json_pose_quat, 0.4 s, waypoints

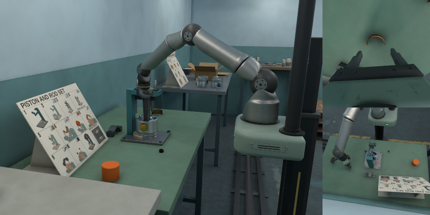R 639 -216 856, 0 0 -100, -79 -61 0, 85. Camera 128 1315 1269, 25 -94 -24, -96 -26 1
{"arm": {"position": [0.639, -0.216, 0.856], "rotation": [0.000, 0.897, -0.441, 0.000], "gripper": 0.085}}

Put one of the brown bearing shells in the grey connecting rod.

{"arm": {"position": [0.641, -0.217, 0.812], "rotation": [0.000, 0.894, -0.448, 0.001]}}
